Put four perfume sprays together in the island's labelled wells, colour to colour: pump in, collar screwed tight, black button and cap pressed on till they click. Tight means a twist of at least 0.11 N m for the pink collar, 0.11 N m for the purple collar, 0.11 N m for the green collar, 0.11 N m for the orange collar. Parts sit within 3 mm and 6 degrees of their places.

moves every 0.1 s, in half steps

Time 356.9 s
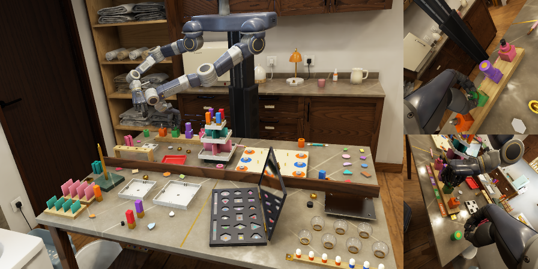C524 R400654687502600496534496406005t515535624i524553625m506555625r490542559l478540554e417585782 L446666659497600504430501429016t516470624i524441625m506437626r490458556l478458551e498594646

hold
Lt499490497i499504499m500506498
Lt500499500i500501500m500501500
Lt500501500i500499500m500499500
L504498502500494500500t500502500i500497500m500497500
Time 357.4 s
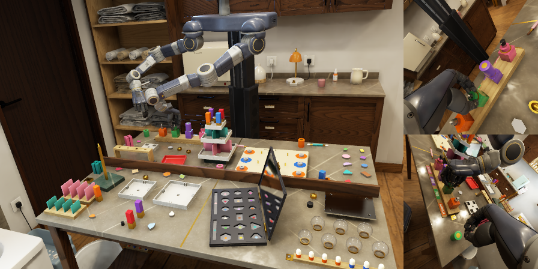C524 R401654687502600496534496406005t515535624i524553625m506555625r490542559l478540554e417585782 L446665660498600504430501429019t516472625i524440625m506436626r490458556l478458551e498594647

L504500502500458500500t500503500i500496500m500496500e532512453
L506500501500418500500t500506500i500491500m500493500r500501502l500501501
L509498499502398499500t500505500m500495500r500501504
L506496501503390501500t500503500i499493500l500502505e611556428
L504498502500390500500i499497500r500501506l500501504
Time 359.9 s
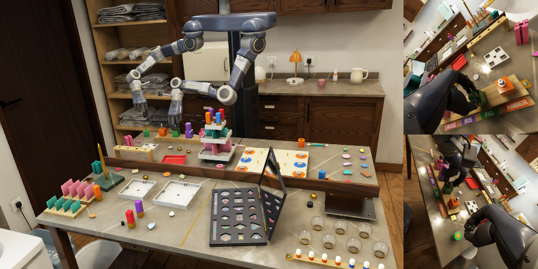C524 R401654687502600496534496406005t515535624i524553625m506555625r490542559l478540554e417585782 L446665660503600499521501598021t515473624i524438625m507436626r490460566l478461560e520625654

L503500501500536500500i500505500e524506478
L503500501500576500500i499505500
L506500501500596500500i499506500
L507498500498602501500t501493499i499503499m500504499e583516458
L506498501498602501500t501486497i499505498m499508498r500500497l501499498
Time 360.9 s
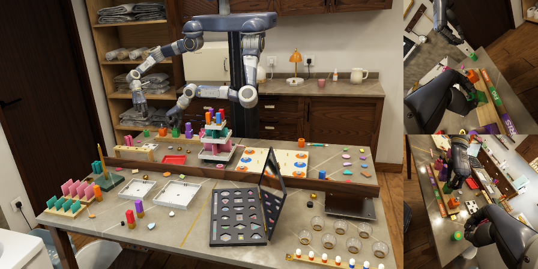C524 R401654687502600496534496406005t515535624i524553625m506555625r490542559l478540554e417585782 L446666660498600496594501467014t516470624i523444625m506437625r490460561l479460555e545622630

L505498497502588499500r500500497l500499498
L503500498502588499500
L501498497501578502500i499508497r500499497l500499498
L499498498501544502500
L502498499502514499500
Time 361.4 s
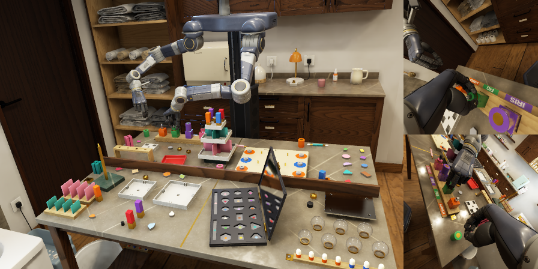C524 R401654687502600496534496406005t515535624i524553625m506555625r490542559l478540554e417585782 L446666660496600499558501419014t516470624i524445624m506437625r490459557l478459552e536612623

Lt500482495r499499499l500499498
Lt499483495i498506498
Lt499489497i499504499m500509496r499499499
Lr500498499
L502500499m500510496
L501502497
Lt499488497
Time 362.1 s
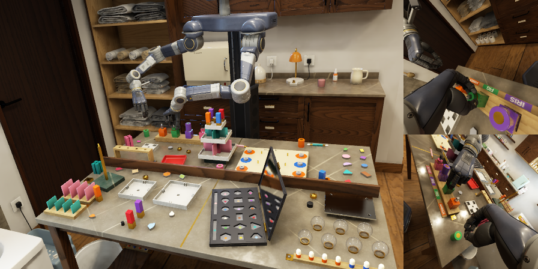C524 R401654687502600496534496406005t515535624i524553625m506555625r490542559l478540554e417585782 L446666660496600499558502419014t515470624i524445625m506437626r490457556l478458551e536612623

Lt499486496i499505498m500511495
Lt500483495i498506498m500512495
Lt500482494
L503502498498524501500m499513494
L503502498498554501500i499507497
L502502499500550500500
L502500499500524500500t496484495
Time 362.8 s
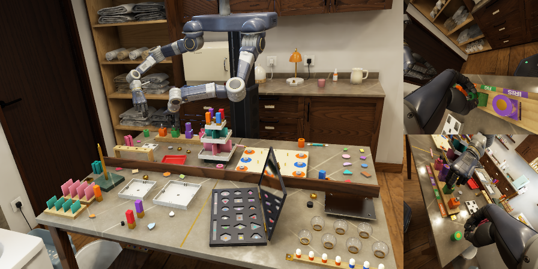C524 R401654687502600496534496406005t515535624i524553625m506555625r490542559l478540554e417585782 L446666660496600500537502407014t517469624i524444625m506437626r490457556l478458551e529609624

hold
L504502499500502500500
hold
hold
L502502499497534499500
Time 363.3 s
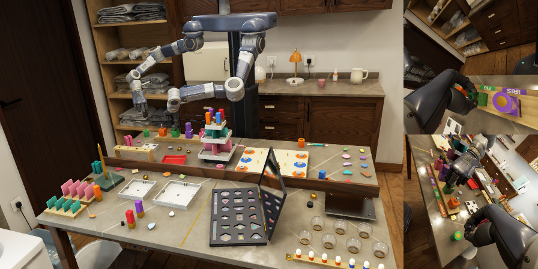C524 R401654687502600496534496406005t515535624i524553625m506555625r490542559l478540554e417585782 L446665660496600501532502405014t515470624i524445625m506437626r490457556l478458551e529609624

L503502498497560499500
L502500499500544500500e449472514
L502500499500518500500
hold
hold
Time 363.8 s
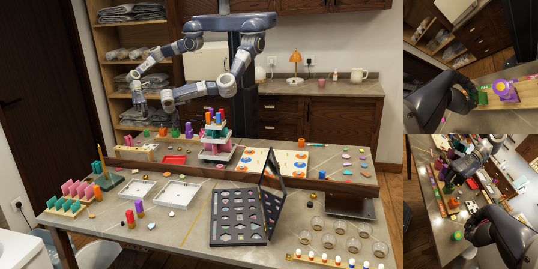C524 R401654687502600496534496406005t515535624i524553625m506555625r490542559l478540554e417585782 L446665660496600502503502400014t516470624i524445625m506437626r490457556l478458551e520604627

L502502499498524501500
L502502499498542501500
L502502499500532500500t497483494i498506498
hold
hold
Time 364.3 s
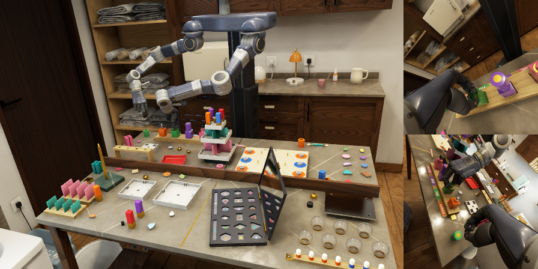C524 R401654687502600496534496406005t515535624i524553625m506555625r490542559l478540554e417585782 L446666660497600503482502402014t517469624i524444625m505437626r490457556l478458551e514601630

hold
L502502499498524501500t494484495m500514493
L502500499498544501500
L500500500497534499500
hold
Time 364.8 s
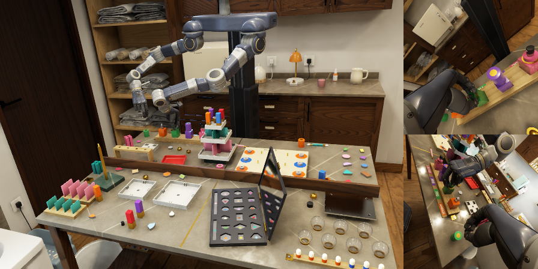C524 R401654687502600496534496406005t515535624i524553625m506555625r490542559l478540554e417585782 L446666659497600503464502407014t517469624i524444625m505436626r490457556l478458551e508598635

hold
Lt492484494i498508497
hold
Lt493488496i499506498m501510496
Lt498496499i500502499m501504499
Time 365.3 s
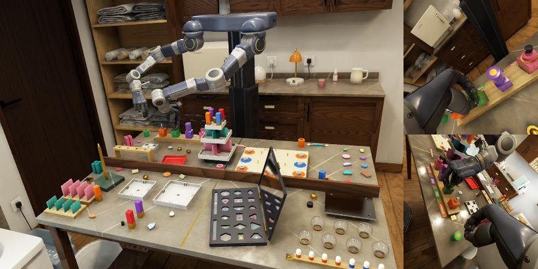C524 R401654687502600496534496406005t515535624i524553625m506555625r490542559l478540554e417585782 L446666660497600503462501407014t518469624i524443625m505436626r490457556l478458551e507598635

Lt500501500i500499500m500499500
Lt500502500i500498500m500498500
L504500499500494500500t499504500i500497500m499496500
L504502502500460500500t499505500i500495500m500496500
L504502502500426500500t498507500i500487499m500494499r500502504l500502504e576534448
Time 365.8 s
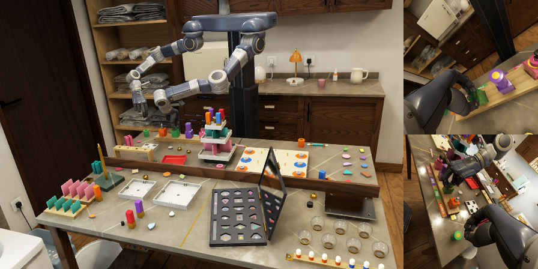C524 R401654687502600496534496406005t515535624i524553625m506555625r490542559l478540554e417585782 L446666659497600501482501402023t518474624i524440625m505432626r490457556l478458551e511600632

L504500499501408502500t498504500i500485500m501497499r500501503l500501503
L504500502501404502500t498502500i500485500r500502507l501502506
L502498503501404502500i500496500m501500500r500500504e590540477
L502496506501406502500t499500500i500502500r500500504l500500503
L503496505500408500500r500500502l500500502
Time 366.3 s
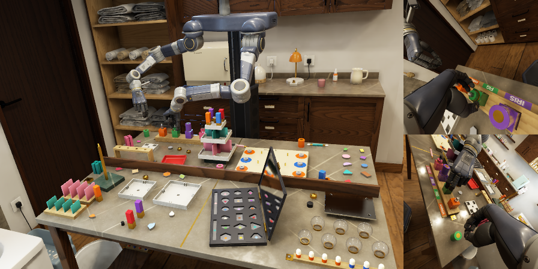C524 R401653687502600496534496406005t515535624i524553625m506555625r490542559l478540554e417585782 L446666659496600498558501419034t516477624i524427625m506429625r490459563l479460557e536611623

L504498502502414499500t499498500i500500501m500502500r500501503l500501503
L503498501503442501500t499496500i500503500m500505500l501501502
L500500500501476502500i500504500r500501502e508506502
L502500499t500497500i500505500m500505500
Lt500497500i500504500m500505500
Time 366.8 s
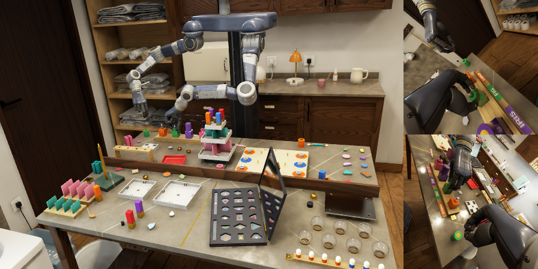C524 R401654687502600496534496406005t515535624i524553625m506555625r490542559l478540554e417585782 L446666660497600498587502451025t515473624i524432625m506434625r490460566l479461559e543615624

Li500504500m500505500
L503500501500504500500t500497500i500505500m500505500
L504500499499530498500t500502500m500499500
L504500499499564498500i500504500
L502500499500568500500t500498500i499501500m500502500
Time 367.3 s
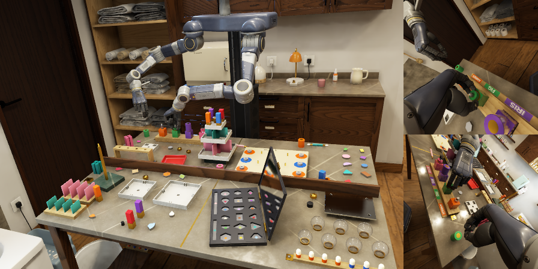C524 R401654687502600496534496406005t515535624i524553625m506555625r490542559l478540554e417585782 L446666660497600498568500427022t515474624i524437626m506437625r490460566l479461559e539612622

L501498502501540502500t501490498i499504499m500506499r500500498l500500499
L503498501t501482496i499507498m500510497r500500497l500500497
Lt501485496l501500497
Lr500500497
Lr500500497l501499497
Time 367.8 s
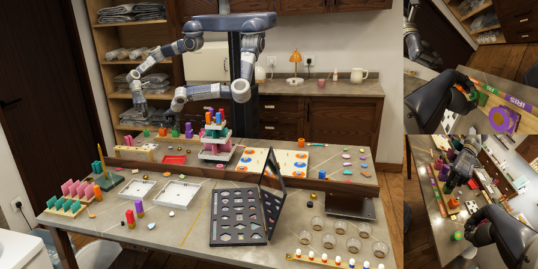C524 R401654687502600496534496406005t515535624i524553625m506555625r490542559l478540554e417585782 L446666660496600499560501420018t515471624i524438625m506438626r490460562l479461556e536611622

L502498499500502500500
L503498498500526500500r500500497
L504498499500556500500r500500497l500500498
L504498502500548500500t499485495i498508497m499510495l500500498
L504498502500522500500t499483495i498510497m500510496r500499498
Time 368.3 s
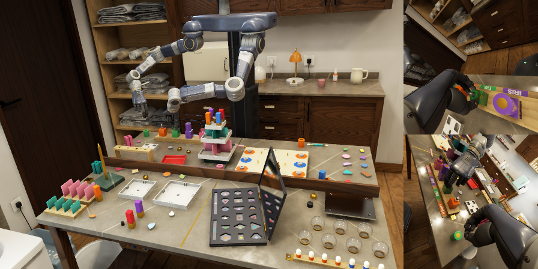C524 R400654687502600496534496406005t515535624i524553625m506555625r490542559l478540554e417585782 L446666660496600500534502406017t517470624i524437626m506440625r491460558l479460553e530608624

Lt498481494i498512496m500510495l500499499
Lr499499499l500499499
Lr499499499
Ll500499499
L504500499500504500500
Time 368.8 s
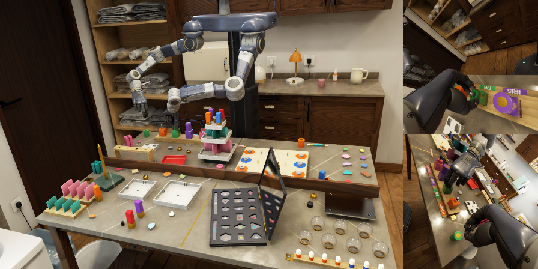C524 R401654687502600496534496406005t515535624i524553625m506555625r490542559l478540554e417585782 L446666660496600500533502406017t517470624i524437626m506440625r490459557l478459552e529608624

L504500499497524499500t497482494r500499499e472482504
L504500499497540499500
L504500499500530500500
Lt499482494m500506497r500499499
hold
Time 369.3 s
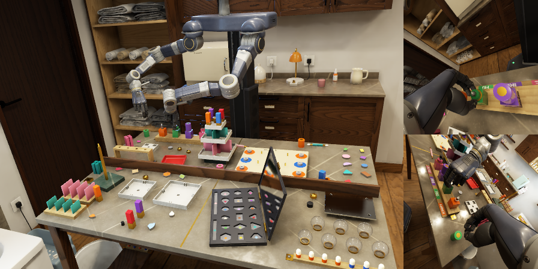C524 R400654687502600496534496406005t515535624i524553625m506555625r490542559l478540554e417585782 L446666660496600501514502401014t513469623i524438625m506443624r490458556l478458551e523605625

hold
L506500498497534499500
L504500499497562499500
L504500499500546500500t503485495i498513495m500505498
Lt505488496i498514495m500503499
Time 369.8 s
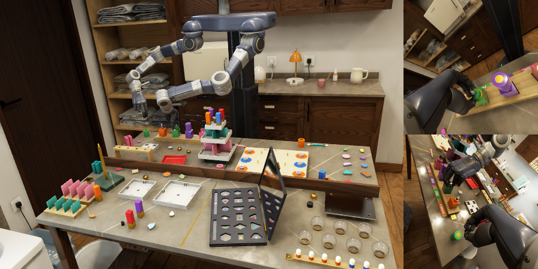C524 R400654687502600496534496406005t515535624i524553625m506555625r490542559l478540554e417585782 L445666660496600502484502401008t512466622i524437625m506448622r490457556l478458551e515601630

L508498497t505488497m499503500
hold
Lt503490498i498511497m500501500
Lt501497499i499504499m501499500
Lt500501499i500499500m501497500
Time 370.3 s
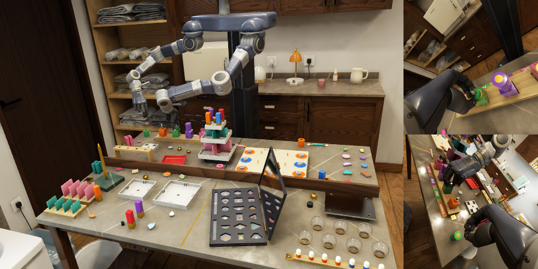C524 R401654687502600496534496406005t515535624i524553625m506555625r490542559l478540554e417585782 L445666660496600502484502401009t512467623i523436626m506449622r490457556l478458551e514601630

Lt500502499i500498499m500496500
L506500498499494498500t500503500i500497500m500495501
L506500498499462498500t500504500i500496500m500494501e534512478
L504500499499428498500t502508501i500494500m501484502r500500503l500500503
L504500499500412500500t502506501i500496500m500481503r500501504l500501503
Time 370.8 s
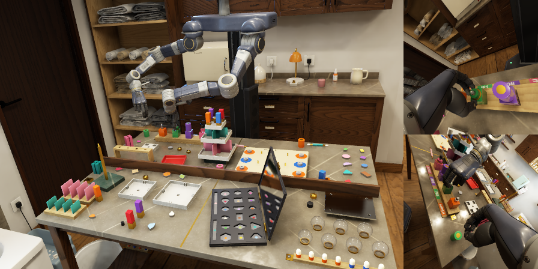C524 R401654687502600496534496406005t515535624i524553625m506555625r490542559l478540554e417585782 L446666659497600500511501401020t512471623i524431625m506441622r490457556l478458551e522604626

L506500501501408502500t502505501i500499500m500481503r500502507l501502506e586536475
L504498502501408502500r500501504l500501504
L501496504501414502500t501496501i500504500m500502501r500501506l501501505
L501496504501446502500i500505500m500504500
L501498502501480502500i500505500m500505500
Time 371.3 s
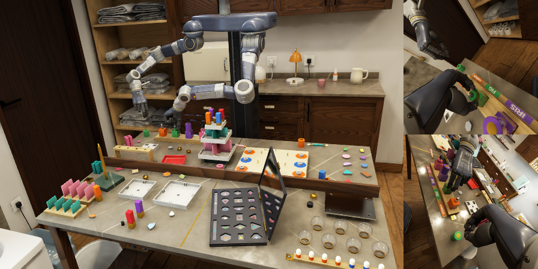C524 R401654687502600496534496406005t515535624i524553625m506555625r490542559l478540554e417585782 L446666660496600498576502435027t515472625i524433625m506428625r490459565l479461559e540612622

Lt501495500i500505500m500505500
L503500501500502500500i500505500m500505500
Lt500496500i500505500m500505500
L503498501500506500500t500501500i500501500m500505500
L504500499499538498500m500505500
